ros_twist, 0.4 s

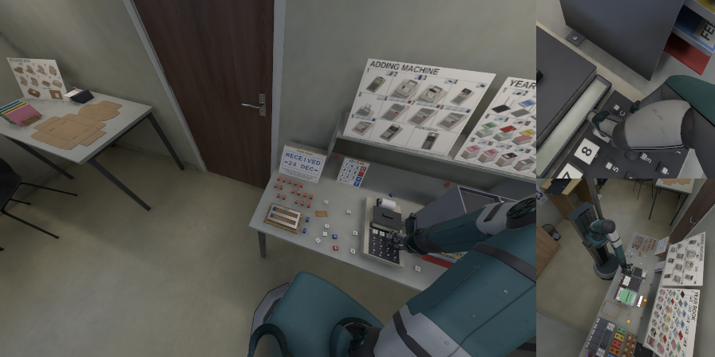R 513 -47 56, 7 55 -83, 31 -81 -51, 0, tips 55 48 116, 21 47 121, 6 38 105. Base. Camera -2 218 851, 46 36 -81, 62 -79 0

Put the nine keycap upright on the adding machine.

twist: {linear: {x: 0.004, y: -0.001, z: -0.008}, angular: {x: 0.00, y: 0.00, z: 0.00}}
gripper: {position: 0.000}
thumb: {thumb_x: 0.000, thumb_y: 0.000, thumb_z: 0.000}
index: {index_x: 0.000, index_y: 0.000, index_z: 0.000}
middle: {middle_x: 0.000, middle_y: 0.000, middle_z: 0.000}
cmd_vel: {linear: {x: 0.000, y: 0.000}, angular: {z: 0.000}}
